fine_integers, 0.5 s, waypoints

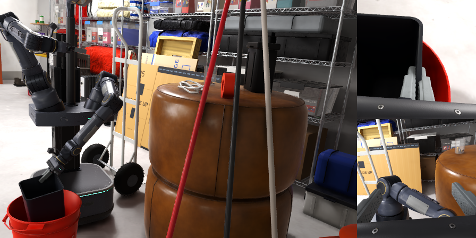R 353 -71 1100, -37 92 -13, 93 37 -3, 110. L 356 -247 437, -2 -71 -70, -99 -6 10, 3. Camera 1950 -503 1163, -81 54 -23, 54 84 8
35299,-7129,110020,-10122,-14583,-8540,11000,35554,-24747,43699,18188,-16435,6652,289

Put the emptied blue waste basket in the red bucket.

35242,-7151,99753,-10123,-14602,-8538,11000,35641,-24731,33477,18165,-16488,6743,0
